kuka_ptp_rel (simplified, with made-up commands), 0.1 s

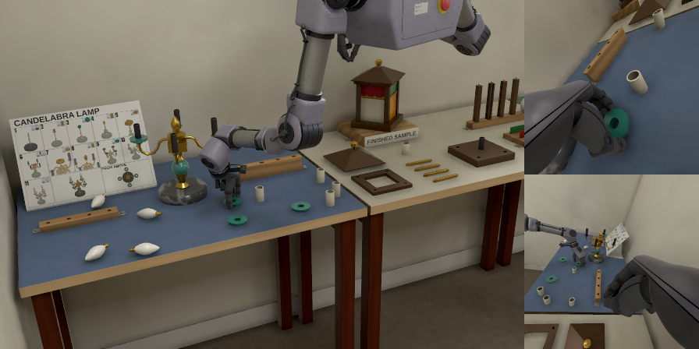R joints 4 47 129 83 -83 -6, 395 -256 376, -21 25 -94, 66 75 5, 0, tips 15 41 124, 21 52 125, 5 49 125, -12 41 60, -27 39 55. L joints 3 8 76 41 -59 -66, 429 244 15, 0 1 -100, -62 78 0, 51, tips 15 -15 124, 24 -81 125, 5 -79 125, -11 -40 61, -27 -38 55. Torso joints 710. Base. Camera -943 1234 831, 71 -58 -40, -65 -76 -5

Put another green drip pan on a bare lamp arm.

R: PTP_REL {A1 0.06, A2 -0.09, A3 -0.04, A4 -0.05, A5 -0.08, A6 -0.02}
L: PTP_REL {A1 -0.91, A2 0.25, A3 3.18, A4 -0.58, A5 -1.47, A6 1.95}
L: GRIP(35.9)
L: SET_ring({ring_x 0.0, ring_y -0.5, ring_z -1.6})
